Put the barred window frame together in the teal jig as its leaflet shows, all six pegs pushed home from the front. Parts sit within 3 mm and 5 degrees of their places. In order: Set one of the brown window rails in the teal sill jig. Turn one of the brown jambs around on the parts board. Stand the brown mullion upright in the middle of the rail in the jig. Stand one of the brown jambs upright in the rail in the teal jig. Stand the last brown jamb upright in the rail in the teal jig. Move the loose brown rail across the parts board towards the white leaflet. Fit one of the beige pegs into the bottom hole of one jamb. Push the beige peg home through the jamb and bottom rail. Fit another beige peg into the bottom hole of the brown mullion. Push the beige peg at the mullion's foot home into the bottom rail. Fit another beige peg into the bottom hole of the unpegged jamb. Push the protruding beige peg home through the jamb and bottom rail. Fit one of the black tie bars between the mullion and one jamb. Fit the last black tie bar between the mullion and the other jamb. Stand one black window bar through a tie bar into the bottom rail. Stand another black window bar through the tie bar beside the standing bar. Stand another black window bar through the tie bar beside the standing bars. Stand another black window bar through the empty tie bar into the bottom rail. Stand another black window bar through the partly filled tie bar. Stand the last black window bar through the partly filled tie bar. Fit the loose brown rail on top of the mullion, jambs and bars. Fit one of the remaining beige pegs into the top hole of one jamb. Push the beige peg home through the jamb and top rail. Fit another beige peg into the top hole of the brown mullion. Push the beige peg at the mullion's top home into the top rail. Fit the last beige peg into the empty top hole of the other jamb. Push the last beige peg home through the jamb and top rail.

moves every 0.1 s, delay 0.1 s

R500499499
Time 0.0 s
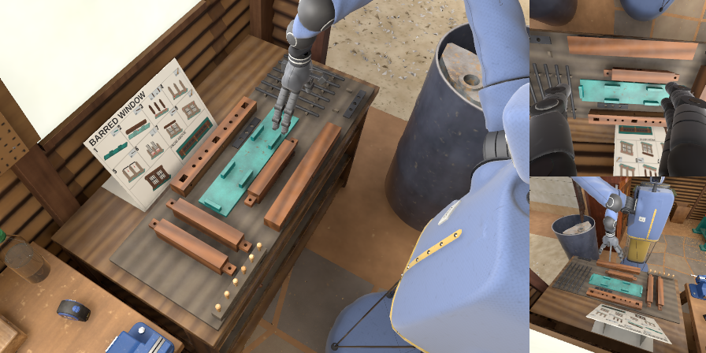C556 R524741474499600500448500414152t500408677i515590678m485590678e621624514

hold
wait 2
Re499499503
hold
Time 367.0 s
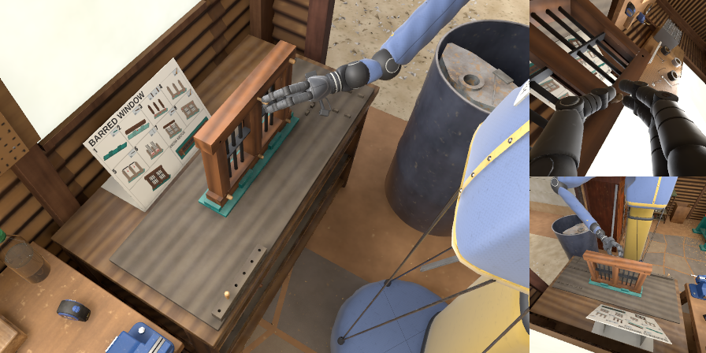C556 R506728465406513469508420440008t500485677i515512677m485519679e661659544

Ri500506501m500499499
Rt500499500
hold
R505498496
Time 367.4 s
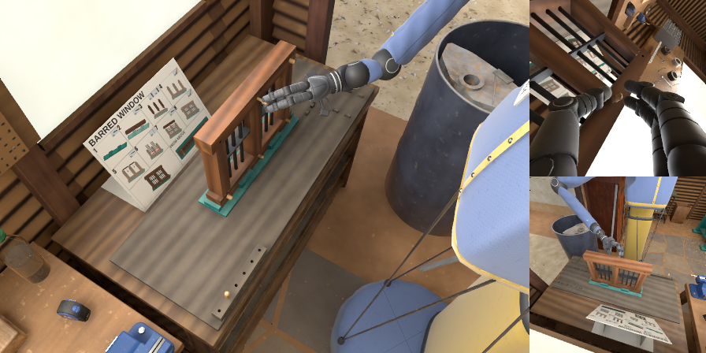C556 R506728465406513469508420440019t500478676i515519678m485521678e661659544

R511498492
R513494489
R510487488
R506484490
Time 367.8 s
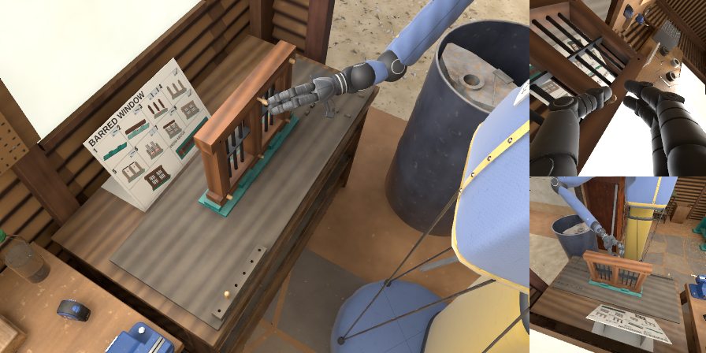C556 R510727462406513469508420440019t500478676i515519678m485520678e664658544

R501485494
R499489496
hold
R500498498
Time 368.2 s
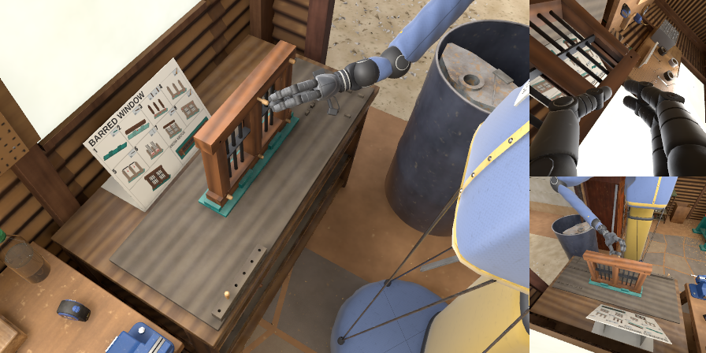C556 R510721460406513469508420440019t500478676i515519678m485520678e665656545

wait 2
R500499499
R498499500
R497498501
R496498501
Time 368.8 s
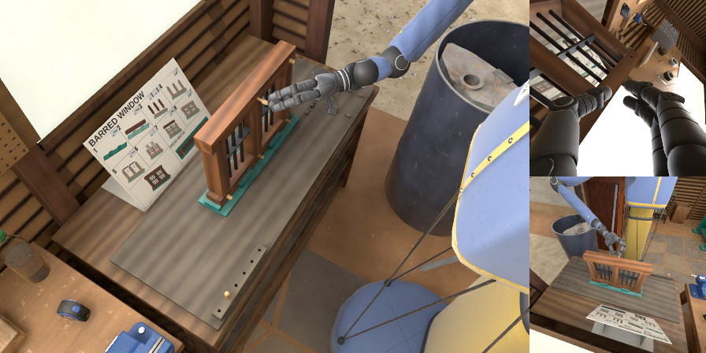C556 R510721460406513469508420440019t500478676i515519678m485520678e665656545

R496499501
R496499501
R497498501
R497498501
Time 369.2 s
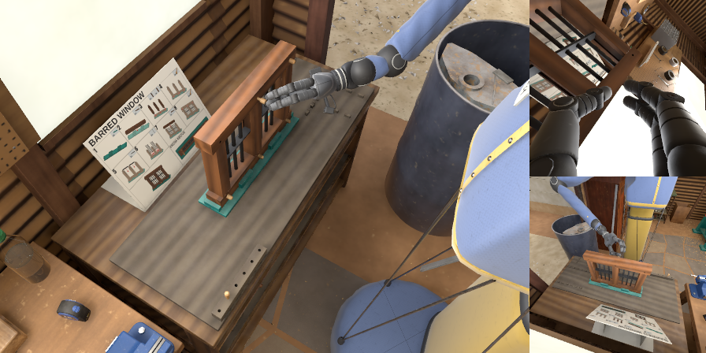C556 R508721461406513469508420440019t500478676i515519678m485520678e664657545

R497499501
R496499501
R497498501
R498498500
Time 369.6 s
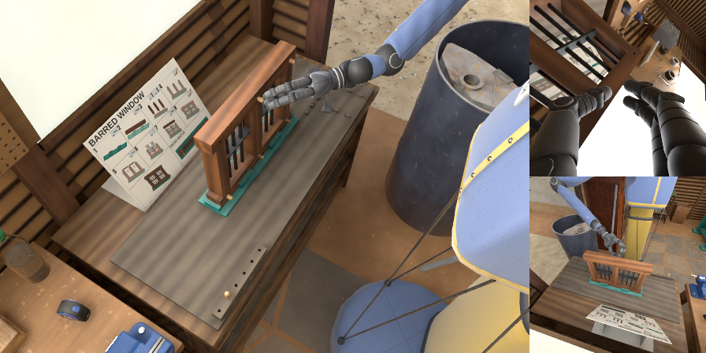C556 R506721462406513469508420440019t500478676i515519678m485520678e663657545

R499499500
R499499500
R498499500
R500499499
